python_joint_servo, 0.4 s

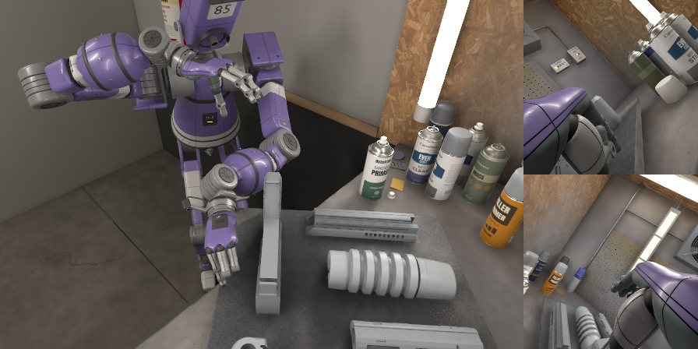R joints 143 46 -78 123 -109 48 -128, 473 29 334, 38 43 -82, 58 58 58, 96, tips 15 -12 123, 21 104 125, 4 106 125, -13 107 121. L joints 91 -1 -54 67 -8 -57 47, 743 -73 81, 60 3 -80, -79 19 -58, 0, tips 21 -44 80, 18 -41 122, 6 -44 75, -10 -40 66. Torso joints 386. Camera 1178 -107 689, -76 20 -61, 26 97 -1
right.servo_j([2.496, 0.799, -1.357, 2.149, -1.904, 0.838, -2.226])
right.gripper.move(0.096)
right.move_thumb(0.015, -0.012, 0.123)
right.move_index(0.021, 0.104, 0.125)
right.move_middle(0.004, 0.106, 0.125)
right.move_ring(-0.013, 0.107, 0.121)
left.servo_j([1.588, -0.018, -0.942, 1.170, -0.143, -0.994, 0.827])
left.gripper.move(0.000)
left.move_thumb(0.021, -0.044, 0.080)
left.move_index(0.018, -0.041, 0.122)
left.move_middle(0.006, -0.044, 0.075)
left.move_ring(-0.010, -0.040, 0.066)
torso.move(0.386)

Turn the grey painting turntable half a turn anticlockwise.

right.move_index(0.021, 0.105, 0.124)
left.servo_j([1.638, -0.023, -1.032, 1.408, -0.098, -1.272, 0.873])
left.move_thumb(0.021, -0.045, 0.080)
left.move_index(0.017, -0.048, 0.125)
left.move_middle(0.007, -0.044, 0.075)
